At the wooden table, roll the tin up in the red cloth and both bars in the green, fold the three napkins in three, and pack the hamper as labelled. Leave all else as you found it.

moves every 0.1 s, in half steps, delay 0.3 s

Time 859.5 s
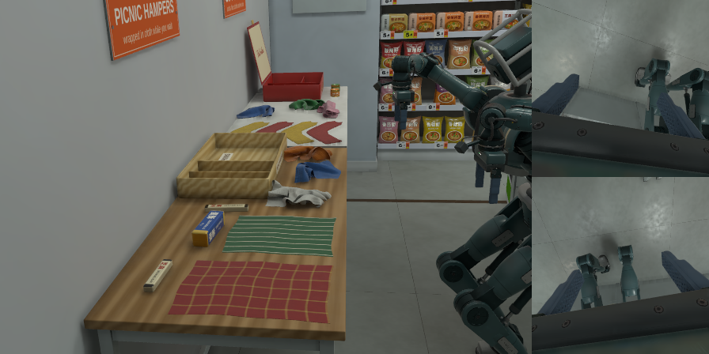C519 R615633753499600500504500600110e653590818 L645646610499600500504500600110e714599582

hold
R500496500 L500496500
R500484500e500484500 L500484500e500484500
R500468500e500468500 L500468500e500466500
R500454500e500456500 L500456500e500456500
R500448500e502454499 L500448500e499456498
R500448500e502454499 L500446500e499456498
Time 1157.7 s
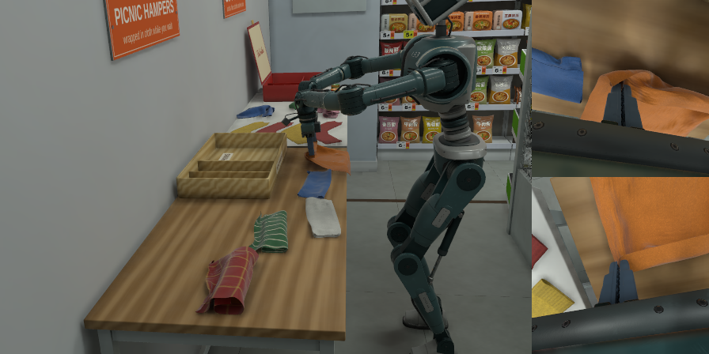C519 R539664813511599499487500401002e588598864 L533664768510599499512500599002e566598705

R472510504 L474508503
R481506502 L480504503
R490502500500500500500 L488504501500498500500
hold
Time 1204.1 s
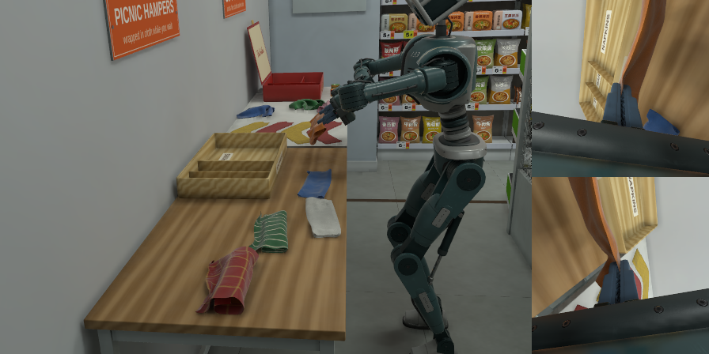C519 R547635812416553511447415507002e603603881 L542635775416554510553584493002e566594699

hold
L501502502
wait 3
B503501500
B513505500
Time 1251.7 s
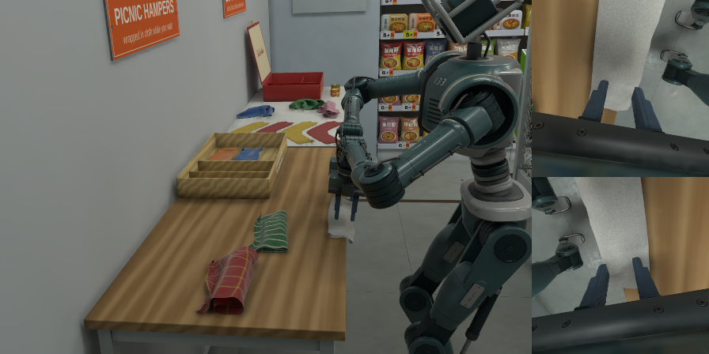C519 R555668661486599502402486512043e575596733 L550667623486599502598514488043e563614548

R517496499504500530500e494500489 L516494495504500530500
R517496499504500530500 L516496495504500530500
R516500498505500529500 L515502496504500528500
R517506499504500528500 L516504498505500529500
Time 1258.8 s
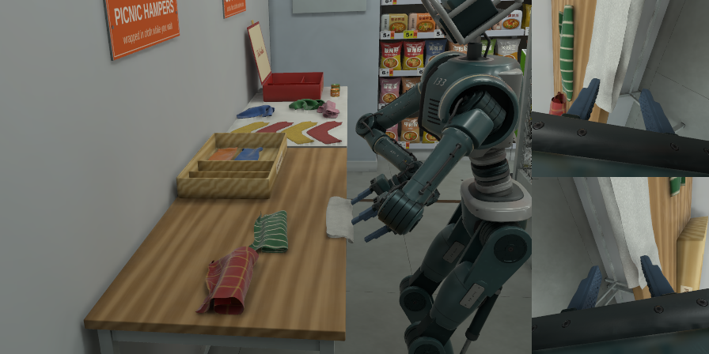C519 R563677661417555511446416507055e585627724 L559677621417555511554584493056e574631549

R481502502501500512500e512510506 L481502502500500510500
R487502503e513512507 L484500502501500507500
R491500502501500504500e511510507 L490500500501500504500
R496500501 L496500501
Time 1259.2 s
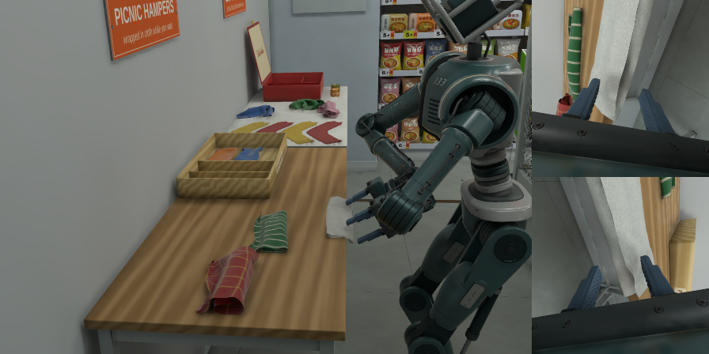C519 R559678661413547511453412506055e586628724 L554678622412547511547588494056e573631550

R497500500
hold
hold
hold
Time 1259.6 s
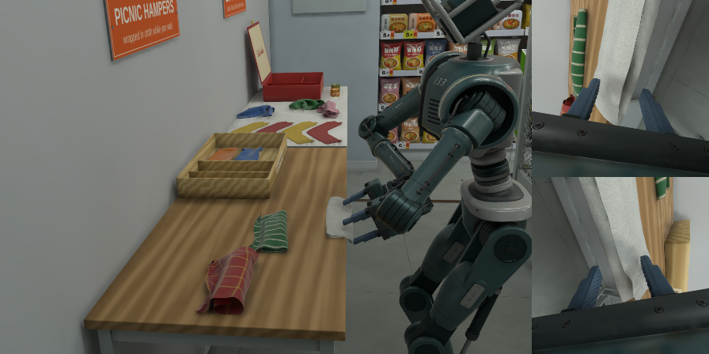C519 R557678661411545511456411506055e587629725 L552678622411544511544590494056e573631550

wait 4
R496500501500500503500e505504503 L497500500501500502500
R493498501501500504500e511508507 L493500501501500504500
R491496502501500504500e513510507 L491498502499500506500
R491492502501500504500e511506507 L491492502501500504500
R493490501 L493488501
R497486500 L497486500
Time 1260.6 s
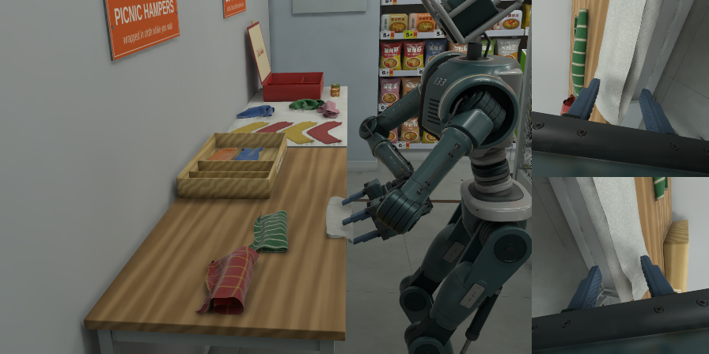C519 R556678661411543511457410505055e589631725 L551678622410543511542590495056e573631551

R500484500 L500486500
R500484500 L500484500
R500486500 L500486500
R498488501 L500488500
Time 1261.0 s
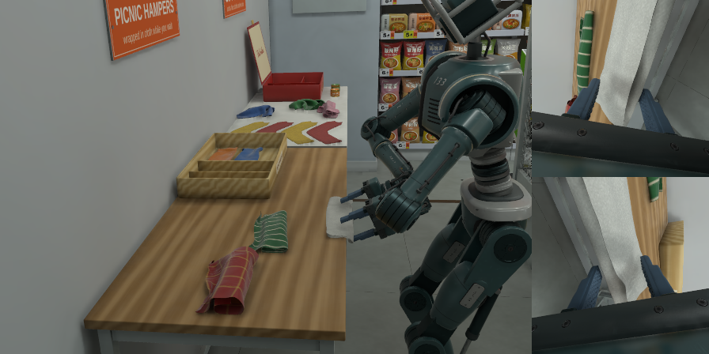C519 R555675662410542512458409505055e589630726 L550675622410541512541591495056e572630550

R498490501 L500492500498500501500
R500494500 L500494500
hold
hold
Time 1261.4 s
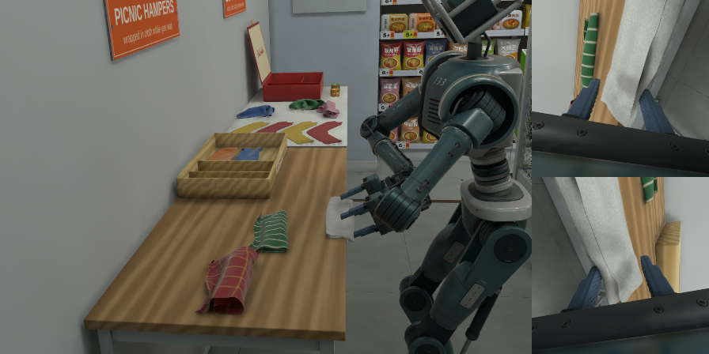C519 R555673662410542512458409505055e589630727 L550673623410541512541591495056e572629550

hold
R500500500500500500460 L500500500500500500460
R502500499500500500460 L502500499500500500460
R502502499500500500460 L502502499502500499460
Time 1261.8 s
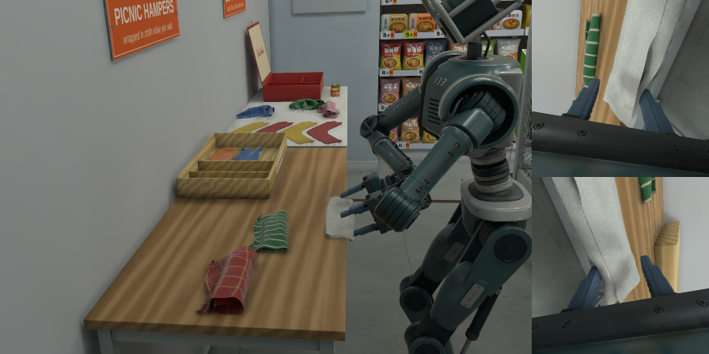C519 R555672662410542512459409505055e589630727 L550672623410541512541591495056e572629550

R504502499500500500460 L504504499500500497460
R503502500 L503502500499500498462e495498504
R504502499499498498500 L503502500e494498505
L503502500
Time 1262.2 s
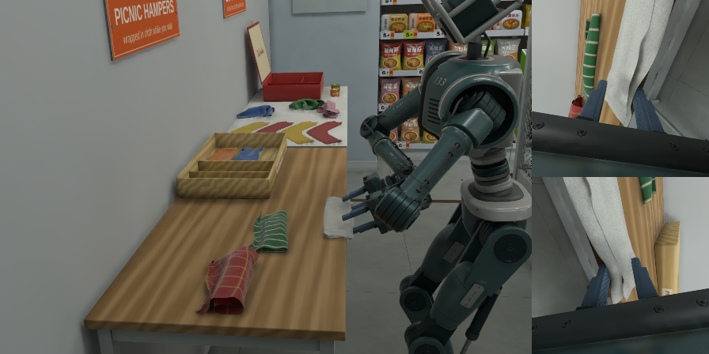C519 R555672662410542512459409505022e589630727 L551673622410542512542591495028e572629550

R503502500 L503502500502500499500
L503502500
hold
R500502500
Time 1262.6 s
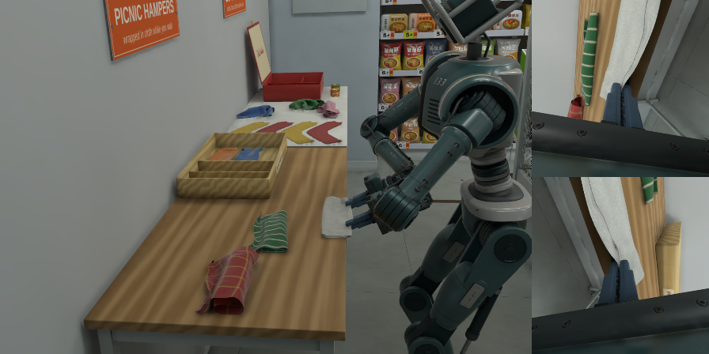C519 R556673661410542511458409505002e589630727 L551673622410542512542591495002e572629550

hold
hold
hold
R497486500500500497500 L497488500499500498500
R494472502501500494500 L493472501499500496500
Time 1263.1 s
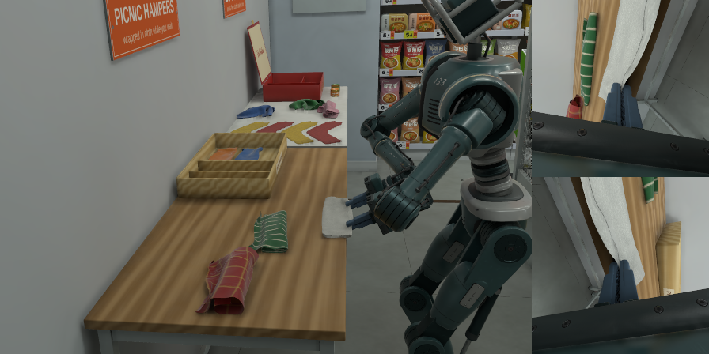C519 R556673662410542511458409505002e589630727 L551673622410542512542591495002e572629550

R490458503499500493500 L488456501498500494500
R487450506499500493500e484472512 L487450506499500493500
R480446511498500494500e484464518 L482446512499500493500
R477448516498500494500 L477450516
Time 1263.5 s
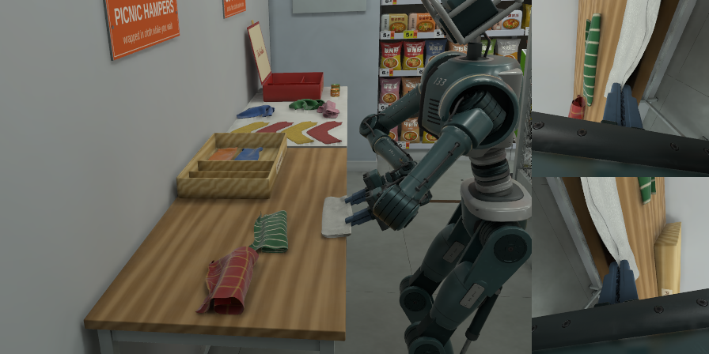C519 R555668662412545511455411505002e588628728 L550668622411545511545589494002e570627549

R473452521501500494500 L473452521499500496500
R473454524501500494500 L473454524499500496500
R470454526499500496500 L473456527498500494500e475476523
R470456526499500496500 L471456528498500494500e473474524
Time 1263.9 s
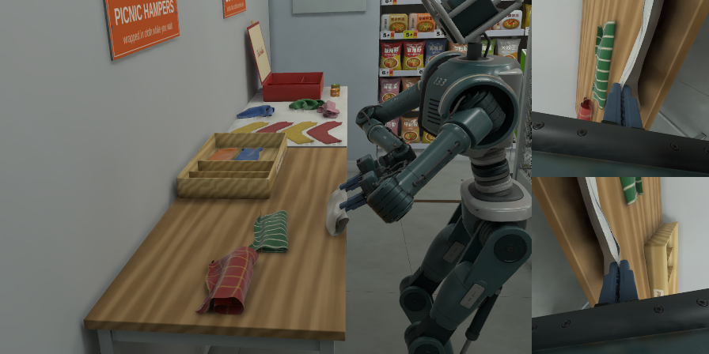C519 R551657665414550511451413506002e586620733 L546657626413549511548587494002e567622550

R470456526499500496500 L470456529501500494500
R470456526498500494500 L470456526501500494500
R471456528498500494500 L471456525499500496500
R473458527501500494500 L471456525499500496500
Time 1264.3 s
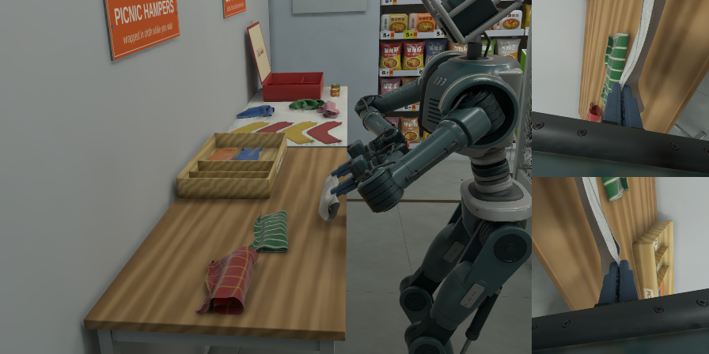C519 R544647671416553510447415506002e586612740 L539647632416553511553585494002e561617555

R475462523501500494500 L473460524499500496500
R476466519 L478466520499500496500
R482474516499500498500 L482474516
R489482511499500498500 L489482511500500497500
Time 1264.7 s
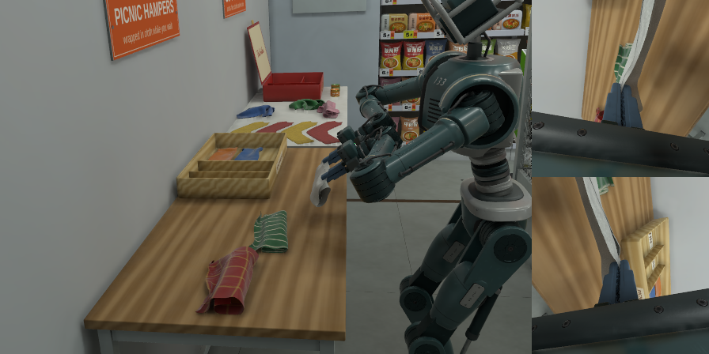C519 R538638676418557510443418507002e588605746 L533638637418556510556583493002e558613559

R494490505 L494492505
L497496502500500500500
hold
L500500500
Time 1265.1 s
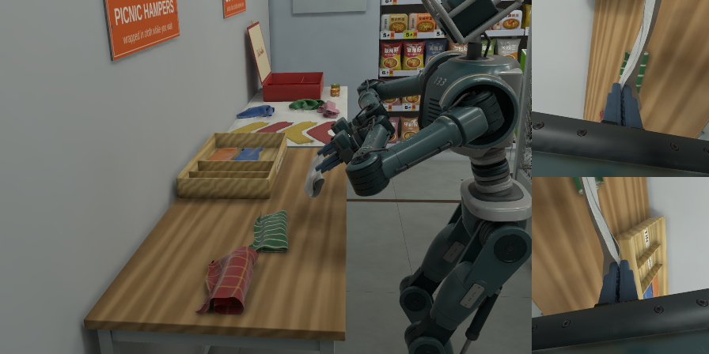C519 R536635678419558510443418507002e589602748 L531635639419558510557582493002e556611562

hold
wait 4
B500498500
B501496500
B502493500
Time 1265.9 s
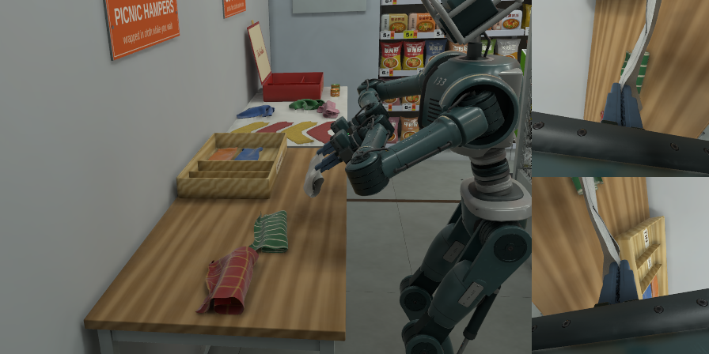C519 R536635678419558510443418507002e589602748 L531635639419558510557582493002e556611562

B503490500
B504486501
B505483501
B506481501
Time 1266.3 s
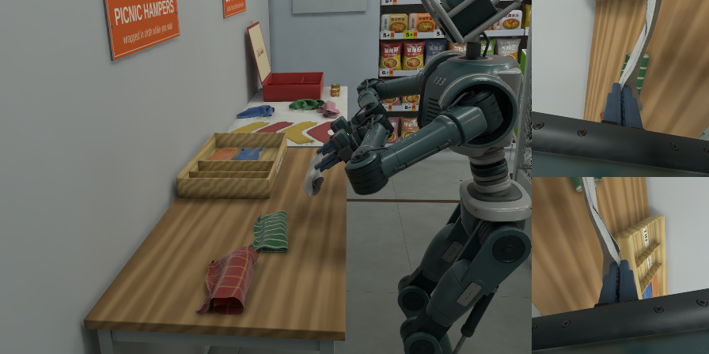C519 R535635681419558510443418507002e588602751 L531635642419558510557582493002e556611564

B507479501
B507476501
B508474501
B508471501
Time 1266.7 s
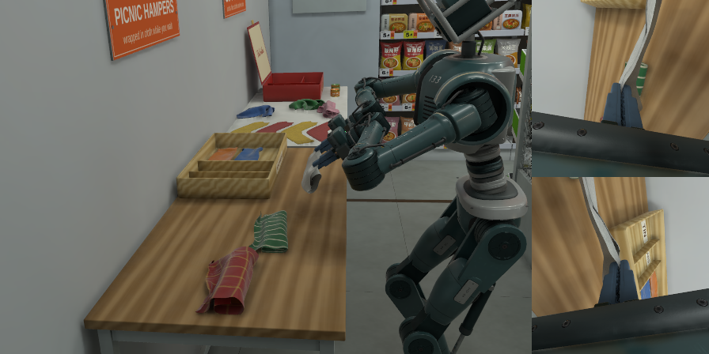C519 R534635689419558509443418507002e587602759 L529635650419558510557582493002e555611572

B509469501
B510467501
B510466501
B511464501
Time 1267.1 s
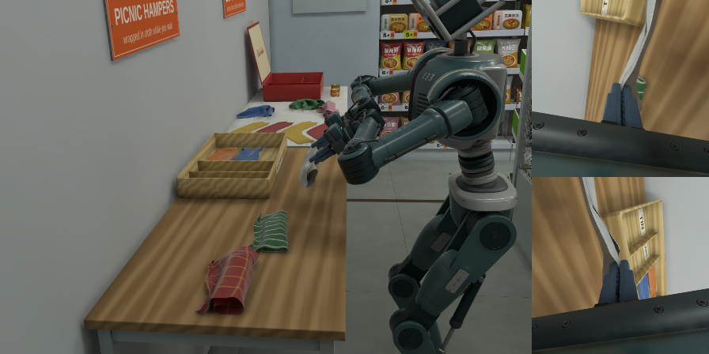C519 R532635701419558509443418507002e585602771 L528635661419558510557582493002e553611584

B511462501
B511461502
B511460502
B512460502
